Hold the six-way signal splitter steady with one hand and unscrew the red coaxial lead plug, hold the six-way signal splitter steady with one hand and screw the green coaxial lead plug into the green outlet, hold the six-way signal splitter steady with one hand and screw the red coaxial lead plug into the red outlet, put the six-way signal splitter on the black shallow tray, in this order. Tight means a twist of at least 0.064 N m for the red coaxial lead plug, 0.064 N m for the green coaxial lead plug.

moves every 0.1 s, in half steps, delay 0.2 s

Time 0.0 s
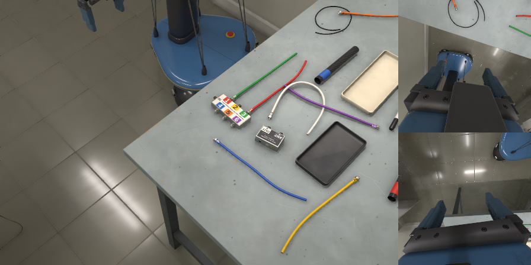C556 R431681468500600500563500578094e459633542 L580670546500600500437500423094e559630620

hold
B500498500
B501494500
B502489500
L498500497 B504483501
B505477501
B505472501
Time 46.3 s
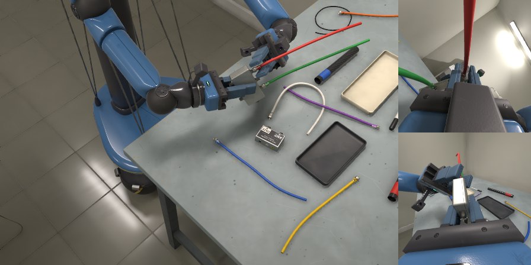C556 R529691417596507527527488405024e426664462 L530677416459474413447429546021e512653522

hold
L498500501500500500479
hold
hold
L500498500
hold
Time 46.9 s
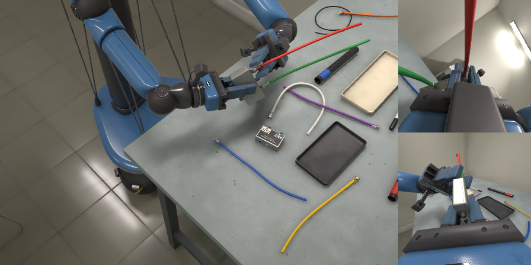C556 R529691417596507527527488405024e426664462 L530677416459474413447429546021e512653522

hold
hold
L500500500512496504500
L499500498525488510500
L497498502532484512500
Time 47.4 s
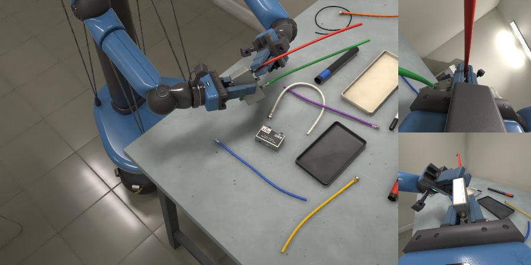C556 R529691417596507527527488405024e426664462 L530677416459474413447429546010e512653522

L497498502538482514500
L499500498542480516500
L501502497544478516500
L502502499544478516500
L502502499545476518500
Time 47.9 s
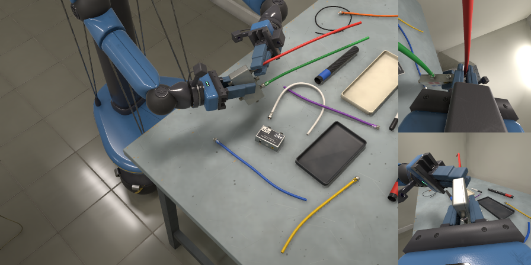C556 R529690417596506527527488405024e426664462 L531678415477506403452412506010e498662537

L500502500545476518500
L500502500544478516500
L500502500545478518500
L502506499558472522500
L502508499570464526500
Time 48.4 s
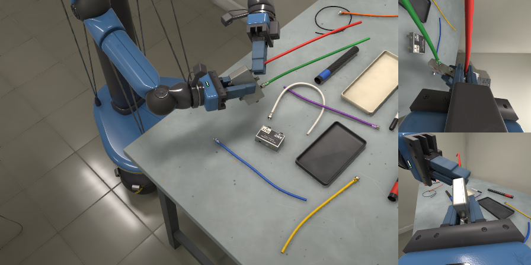C556 R529690417596505527527488405024e426664462 L531679415494542409468413462010e495662537

L502510503579458529500
L502510506586456532500
L499506510578458528500
L498502511564466520500
L496500512540480514500
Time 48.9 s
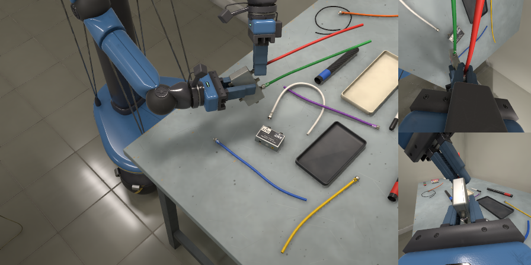C556 R529691416596506526526489404024e425664462 L532682417501590456508456410010e502652513

L497498507516492506500
hold
hold
L498498501
hold
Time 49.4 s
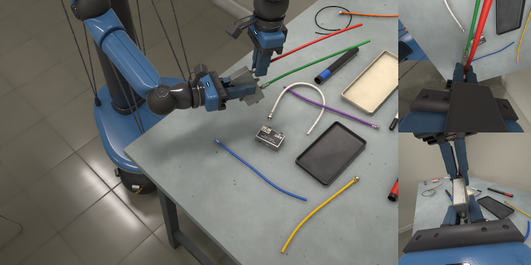C556 R529691417596506527527488405024e426664462 L532682419496599487527488405010e506641499

L498500501500500500511
hold
L498498501
hold
hold
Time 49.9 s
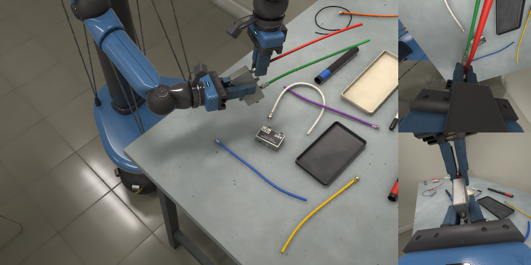C556 R529691417596506527527488405024e426664462 L532682419497599486527488405013e506641500

L502500499488508496500
L502500496466518489500
L501500494442528481500
L500496493423540474500
L498494494416542471500
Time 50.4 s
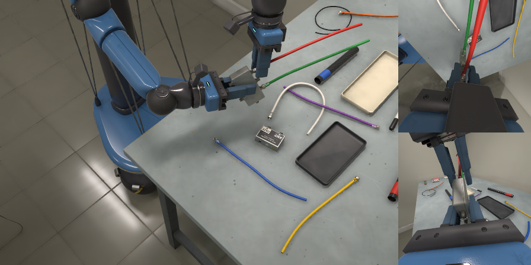C556 R529691417596507527527488405024e426664462 L532682418499597475520476405021e504646505

L498490494419540472500
L497490492426536475500
L498492494438530479500
L499494496447524482500
L499494498451522484500
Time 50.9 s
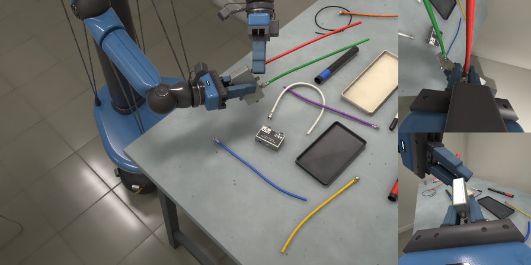C556 R529690417596507527527488405024e426664462 L532680416497555417476419447021e496661534

L498496501454524485500
L498494501454524485500
L497490499453522483500
L497492499453524483500
L497492499453524483500
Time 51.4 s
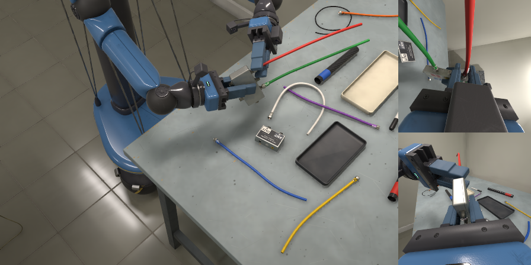C556 R529691417596507527527488405024e426664462 L531679415481514403456410496021e497662538

L498492501457520485500
L497492502461518488500
L497492502472514490500
hold
hold
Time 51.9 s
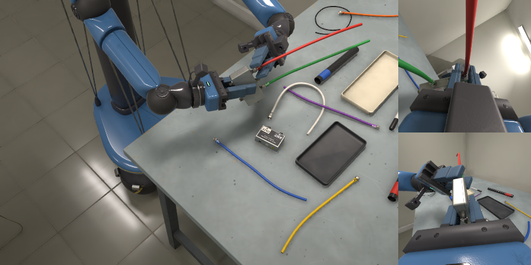C556 R529691417596507527527488405024e426664462 L531677415461478411448425541021e509655525

hold
hold
hold
hold
hold
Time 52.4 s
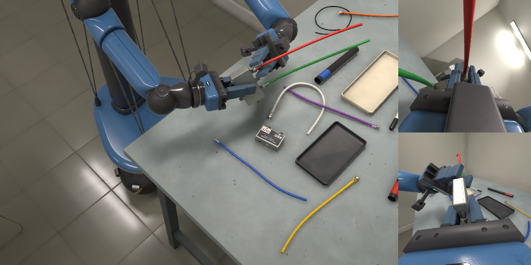C556 R529691417596507527527488405024e426664462 L530677416458474413448429546021e512653522

hold
hold
L499498503500500500479
hold
hold
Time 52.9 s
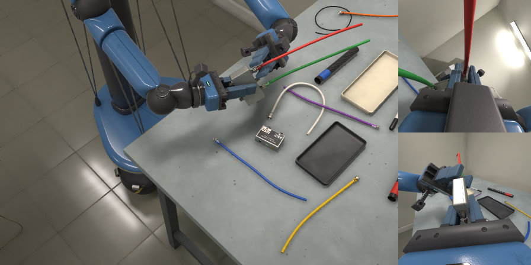C556 R529691417596507527527488405024e426664462 L530677416458474413448428546021e512653522

L500500500
hold
hold
L498500501503498501500
L497500499516492506500
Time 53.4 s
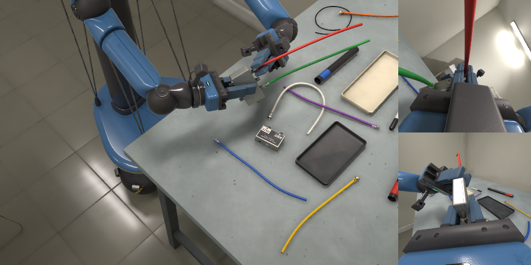C556 R529691417596507527527488405024e426664462 L530677416458474413448428546011e512653522

L497500499528486510500
L498498501534482511500
L498498501540480514500
L500500500544478516500
L499502498545478518500
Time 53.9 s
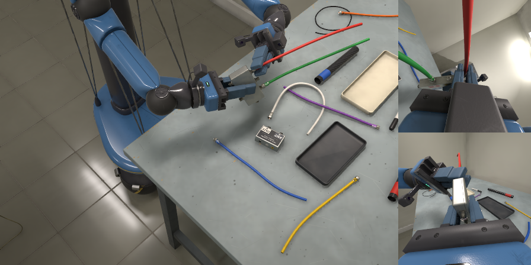C556 R529690417596506527528488405024e426664462 L531677415470493405449417522010e503659532

L501502497545478518500
L502502499544478519500
L500502500544476519500
L500502500544476516500
L500502500551474519500
